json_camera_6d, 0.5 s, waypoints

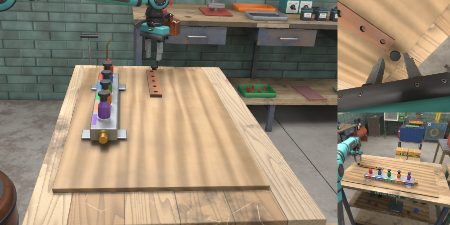R -60 -222 1642, -5 92 39, -80 -27 53, 43. Camera 525, 5 -92 -40
{"arm": {"position": [-0.060, -0.222, 1.642], "rotation": [-0.599, 0.285, -0.748, -0.799, -0.275, 0.535], "gripper": 0.043}}

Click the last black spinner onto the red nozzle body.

{"arm": {"position": [-0.057, -0.209, 1.657], "rotation": [-0.542, 0.310, -0.781, -0.839, -0.254, 0.481], "gripper": 0.043}}
